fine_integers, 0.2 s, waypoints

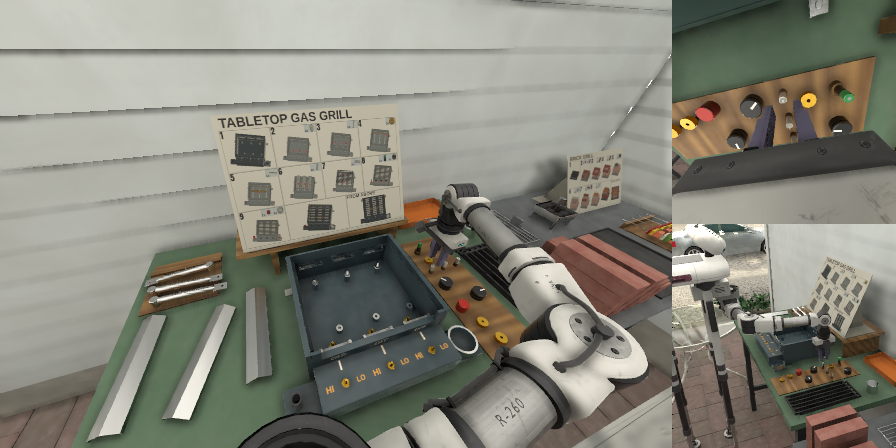R 614 -483 923, 0 -1 -100, 100 -1 0, 26. Base. Head -19 38. Camera 252 -28 1441, 75 -25 -62, -32 -95 0
61363,-48337,92323,22265,22144,-104,2624,0,0,0,-3253,6642

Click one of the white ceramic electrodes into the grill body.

61186,-48279,90568,22235,22088,-48,2624,-20,4,0,-3253,6642
